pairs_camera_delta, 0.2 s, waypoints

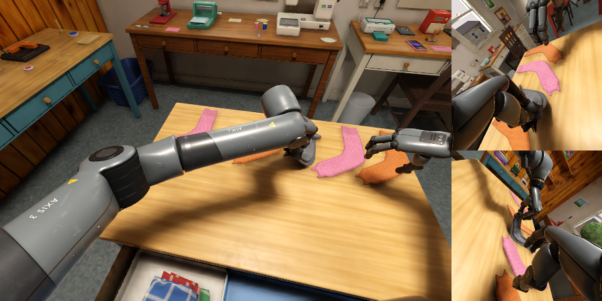R 428 28 564, -4 45 89, -81 -54 24, 66, tips 17 6 123, 27 88 125, 6 88 125, -13 41 67. L 216 -8 640, 0 63 78, -85 41 -33, 0, tips 15 -35 124, 24 -50 125, 6 -50 125, -14 -42 56. Base. Head -7 49. Camera 678, 0 -66 -75

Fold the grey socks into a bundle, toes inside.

R: position x=+0 y=+0 z=+0 grip=+1 thumb thumb_x=+0 thumb_y=+0 thumb_z=+0 index index_x=+0 index_y=+0 index_z=+0 middle middle_x=+0 middle_y=+0 middle_z=+0 ring ring_x=+0 ring_y=+0 ring_z=+0 | L: position x=-17 y=+35 z=-38 rotation rx=-0.5 ry=-2.4 rz=-1.9 thumb thumb_x=+4 thumb_y=-28 thumb_z=-11 index index_x=-1 index_y=+14 index_z=-6 middle middle_x=+0 middle_y=+11 middle_z=-6 ring ring_x=+0 ring_y=+0 ring_z=+1 | base forward=+0 left=+0 turn_left=+0.0
